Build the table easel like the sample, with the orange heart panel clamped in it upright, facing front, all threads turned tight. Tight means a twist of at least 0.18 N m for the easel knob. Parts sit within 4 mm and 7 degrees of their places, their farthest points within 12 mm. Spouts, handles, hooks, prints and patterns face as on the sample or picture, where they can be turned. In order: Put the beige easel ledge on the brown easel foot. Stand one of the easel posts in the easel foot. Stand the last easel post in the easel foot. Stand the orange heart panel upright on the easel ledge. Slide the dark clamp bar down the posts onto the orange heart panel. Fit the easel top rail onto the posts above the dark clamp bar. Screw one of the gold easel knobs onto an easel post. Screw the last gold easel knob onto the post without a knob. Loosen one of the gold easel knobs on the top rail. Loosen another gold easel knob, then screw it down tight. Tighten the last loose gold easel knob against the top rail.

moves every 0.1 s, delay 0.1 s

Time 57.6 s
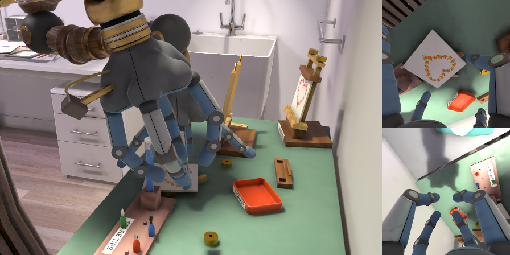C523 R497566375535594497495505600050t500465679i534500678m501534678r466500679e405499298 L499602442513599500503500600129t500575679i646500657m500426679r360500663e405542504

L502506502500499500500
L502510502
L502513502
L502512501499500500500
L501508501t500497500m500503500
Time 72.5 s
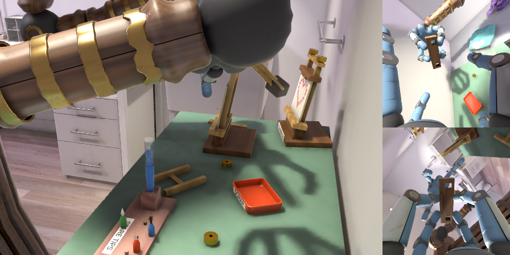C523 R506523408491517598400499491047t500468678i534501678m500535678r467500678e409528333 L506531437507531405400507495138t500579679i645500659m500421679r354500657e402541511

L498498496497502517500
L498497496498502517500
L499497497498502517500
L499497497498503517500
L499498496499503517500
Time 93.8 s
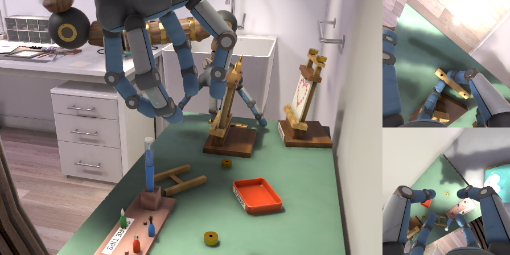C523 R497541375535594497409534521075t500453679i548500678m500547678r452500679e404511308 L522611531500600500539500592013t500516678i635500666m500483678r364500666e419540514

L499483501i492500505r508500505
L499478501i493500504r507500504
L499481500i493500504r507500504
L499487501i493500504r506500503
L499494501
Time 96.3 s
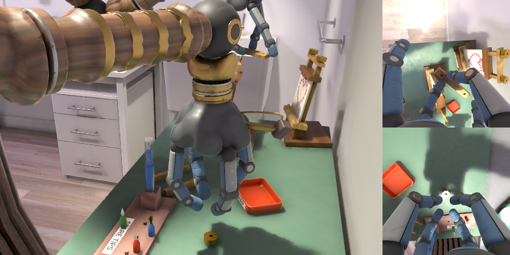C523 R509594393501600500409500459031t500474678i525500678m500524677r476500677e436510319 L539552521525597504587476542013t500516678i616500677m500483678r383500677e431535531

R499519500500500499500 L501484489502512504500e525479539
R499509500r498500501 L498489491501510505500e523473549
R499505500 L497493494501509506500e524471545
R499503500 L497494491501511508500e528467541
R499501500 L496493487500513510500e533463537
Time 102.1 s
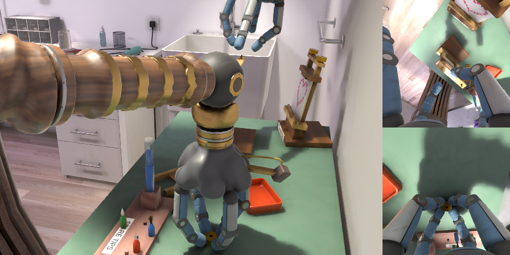C523 R510610392500600500409500457020t500481678i520499678m501521678r481500679e436514323 L535546502481598502595519476037t500528678i644500659m500471679r354500657e476477577

L498499500i503500497
hold
L498499499
L498499499
hold
hold
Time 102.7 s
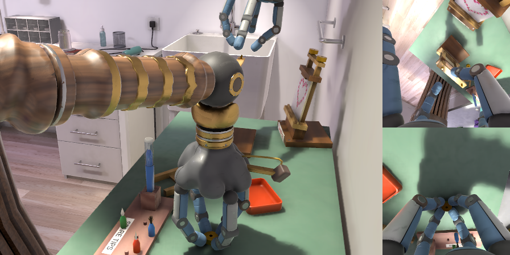C523 R510610392500600500409500457020t500481678i520500678m501521678r481500679e436514323 L534546502481598502595519476037t500528678i644500660m500471679r354500657e476477577

Lt500505502i502500499m500496502r502500502
Lt500524507i493500505m500477506r510500508
Lt500552508i479500514m500448507r523500516
Lt500566501i470500518m500431500r531500518
Lt500553494i474500514m500441494r526500513
Lt500533491i484500507m500466492
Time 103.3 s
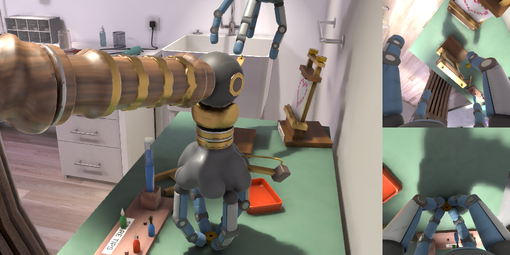C523 R510610392500600500409500457020t500481678i520500678m501521678r481500679e436513323 L534546502481598502595519476157t500589686i621500674m500413686r380500675e476477577

Lt500515495
hold
hold
Ri489502494m498490495r511498494 Lt500498500
L498499501499499500500t500489500i494500500m500506500r506500500
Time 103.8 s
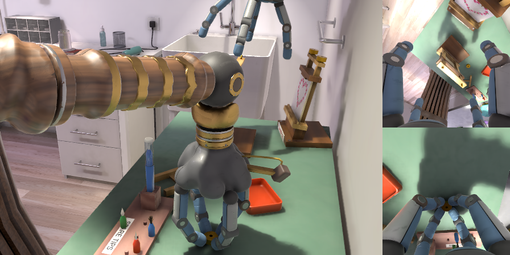C523 R510610392500600500409500457020t500481678i520500678m500521678r481500679e436513323 L534546502481598502595519476196t500611679i610500679m500391679r390500679e476477577

L498499503498497500500t500486500i489500500m500511500r512500500
L499500507496495500500t500489500i488500500m500512500r512500500
L499500512493492501500t500493500i489500500m500511500r512500500
L498500516491489501500t500495500i489500500m500511500r512500500
L498501518491488502500t500495500i489500500m500511500r512500500
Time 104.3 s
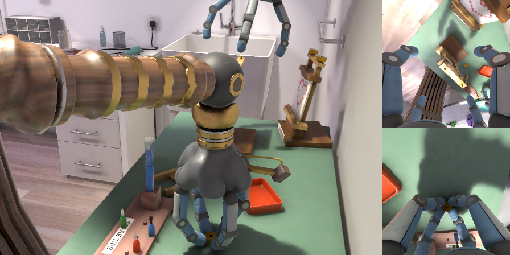C523 R510610392500600500409500457020t500481678i520500678m500521678r481500679e436514323 L534546506480598492597519484170t500595679i595500679m500406679r406500679e471479580

L498501517490488502500t500494500i489500500m500511500r512500500
L499501517490488502500t500493500i489500500m500511500r512500500
R499500499 L499501517491488503500t500492500i488500500m500511500r512500500
L499501517491488504500t500492500i488500500m500511500r512500500e483508505
L499503515490489504500t500491500i488500500m500512500r512500500
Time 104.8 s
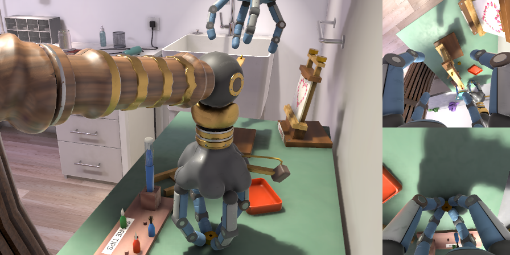C523 R510610392500600500409500458020t500481678i520500678m500521678r481500679e436514323 L534547515480593470597522503142t500585679i577500679m500423679r424500679e457487586

L499505514491489504500t500491500i488500500m500512500r512500500
L500508513492490505500t500491500i488500500m500512500r512500500
Ri490500495m500490495r512499494 L501512511492491505500t500491500i488500500m500512500r512500500
L502517508492491504500t500490500i488500500m500512500r512500500
L503522506493491504500t500488500i488500500m500512500r512500500
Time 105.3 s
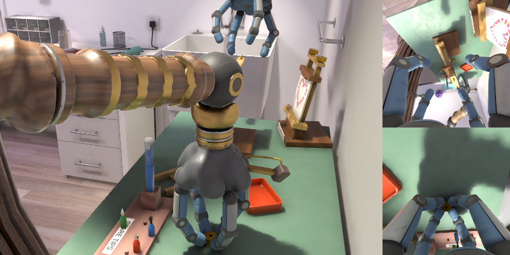C523 R510610392500600500409500457020t500481678i520500678m500521678r481500679e436513323 L534552522480584450593533517110t500570679i559500679m500441679r442500679e448493586

L504526504494492504500t500488500i487500500m500513500r512500500
L506529502494493504500t500488500i487500500m500513500r512500500e505511488
L507534499494494504500t500487500i487500500m500513500r512500500e508510486
L507538497495494503500t500487500i487500500m500513500r512500500e511511483
L507540496496495503500t500487500i487500500m500513500r513500500e513511480
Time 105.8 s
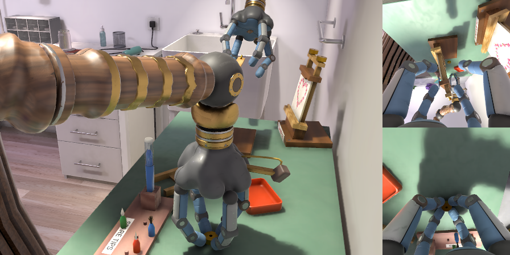C523 R510610392500600500409500458020t500481678i520500678m500521678r481500679e436513323 L539571523481574436586544525068t500549679i538500679m500461679r462500679e449502578

L508541496496495503500t500487500i487500500m500513500r513500500e517510479
L508542495496495503500t500487499i487500499m500514499r513500499e520508477
L508541495496495503500t500487499i486500499m500514499r513500499e523506475
L505536491497496502500t500487499i492500499m500507499r508500499e521505476
L500528486499497501500t500488500i494500500m500506500r505500500
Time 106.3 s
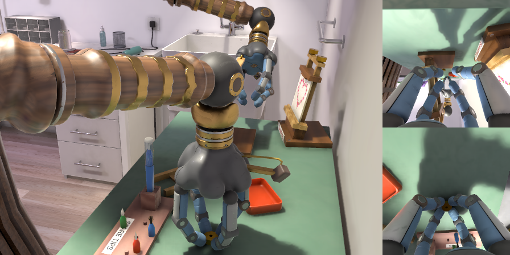C523 R510610392500600500409500457020t500481678i520500678m500521678r481500679e436513323 L543592521481567428581552527031t500530679i521500679m500479679r479500679e457505568

L497520484t500489500i496500500m500504500r504500500
L495516482t500500499i496500498m500505498r504500498
L495514482t500497498i490500496m500510496r510500496
L495513485t500496500i499500500m500501500r501500500
L496510490t500497500i498500500m500502500r501500500
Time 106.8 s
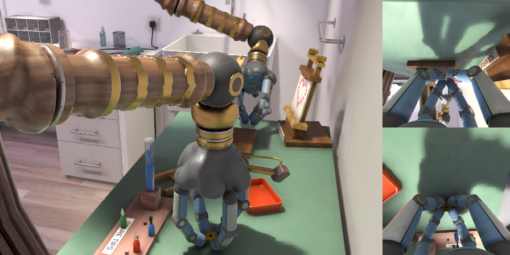C523 R510610392500600500409500457020t500481678i520500678m500521678r481500679e436513323 L542603512482567428580552529013t500520677i513500677m500487677r487500677e460509560

L498508495t500496498i495500497m500505497r504500497
L499505498t500499501i502500501m500498501r498500501
L498504499t500500501i499500499m500501499r501500500
Lt500499500i495500498m500505497r505500498
Lt500497499i492501496m500510495r510500495
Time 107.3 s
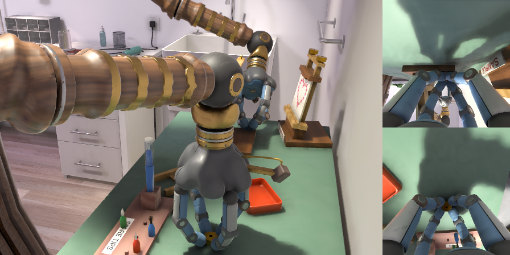C523 R510610392500600500409500457020t500481678i520500678m500521678r481500679e436513323 L542606510483567428580552529006t500513676i512499677m499487678r486500677e461511558

Li492501496
R499499500 Lt500498499
hold
R499497500 Lt500499500i495501497m501506496r506500497
R499493500
R499485499
R499477499e501496496
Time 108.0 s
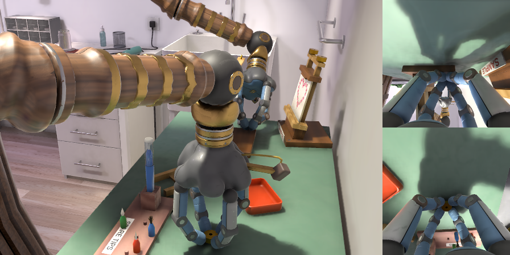C523 R510609393500600500410500457020t500481678i520500678m500521678r481500679e436513323 L542606510483567428580552529004t500511676i510499676m499488677r488500677e461511558

R501472507501499499500 Lt500501500i496501498m501505497r505500497
R504471520502497496500 Li497501498m501504498r504500498
R506471532502495493500 Li498501498r503500498
R507472539503494492500 Lt500499500i495500498m501506497r506500497
R507472541503493491500e513502512 Lt500498500i494500497m500508496r508500496
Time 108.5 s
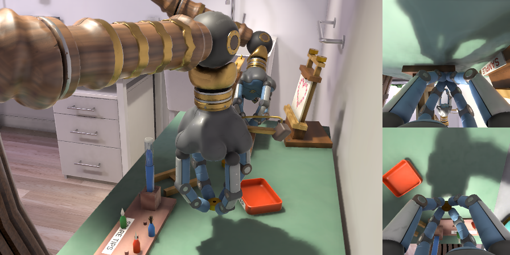C523 R512595401506600502412507454020t500481678i520500678m500521678r481500679e438511322 L542606510483567428580552529004t500512675i510500676m500488677r488500677e461511557

R508472541503493491500e513503514 Lt500498499
R508472541503494492500e517501515
R508472541502494493500e521499517 Lt500499499i495501497m501506496r506500496
R508472541502494494500m498490495r512498494e525497520 L497501498t500499500i496501498m501505497r505500497
R509472541501494497500e528496524 Lm501506497
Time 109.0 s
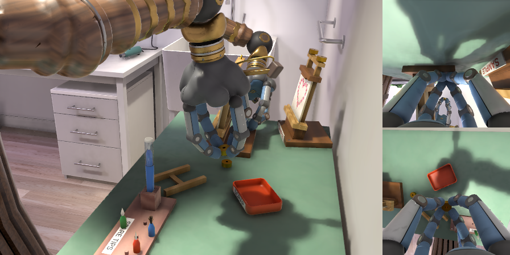C523 R517579424520598509420522444020t500481678i520500678m500521678r481500679e447511330 L542606510483567428580552529004t500512675i510499676m499488677r489500677e461511558

R509471541501495499500e533493528 Lt500498500i494501497m501508496r507500496
R509471542500495501500e536489531 Lt500498499
R509472541499495504500 Li495501497m500507496r506500497
R510472541499495506500 Lt500501500i497501498m500505497r504500498
R510472541499496508500 Li498501499m501504498
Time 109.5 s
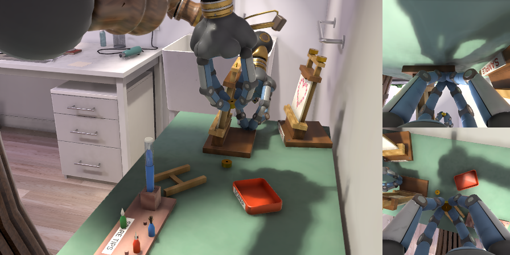C523 R522564447518598510426521436020t500481678i520500678m500521678r481500679e465506346 L542606510483567428580552529004t500511676i510499676m499488677r489500677e461511557

R510471541499496510500 Lr504500498
R510471541498496512500 Lt500499500i495501497m501507496r506500496
R510471541498497512500 Lt500498499i494501496m501508495r508500495
R509473540499497512500
R508476538499497512500e528460547
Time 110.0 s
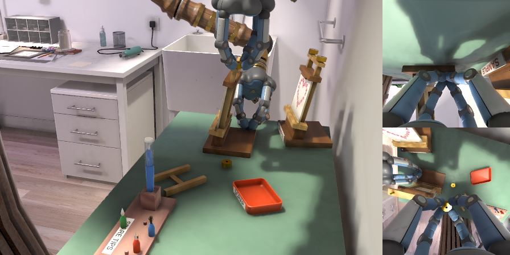C523 R528549471497600507429503430020t500481678i520500678m500521678r481500679e486492372 L542606510483567428580552529004t500511675i510499676m499488677r489500676e461511558

R506487530499497509500e521465538
R502502517500498505500
R497513506 Lt500505503i504501502m500498501r497500502
R497513500 Lt500502502i500501500m500502499r501500500
R498509499 Lt500499500i495501498m501507496r506500497
